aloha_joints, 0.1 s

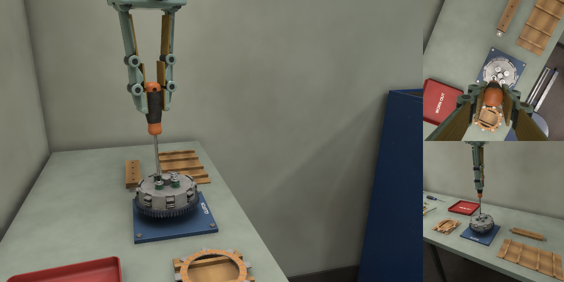R joints -1 33 98 0 49 33, 804 8 268, 0 0 -100, -54 -84 0, 31. Torso joints 153. Base. Camera 429 524 395, 42 -85 -32, -90 -44 0
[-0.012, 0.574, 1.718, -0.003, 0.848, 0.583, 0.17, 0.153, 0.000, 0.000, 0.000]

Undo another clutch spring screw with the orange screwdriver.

[-0.014, 0.575, 1.722, -0.002, 0.841, 0.218, 0.12, 0.153, 0.000, 0.000, 0.000]
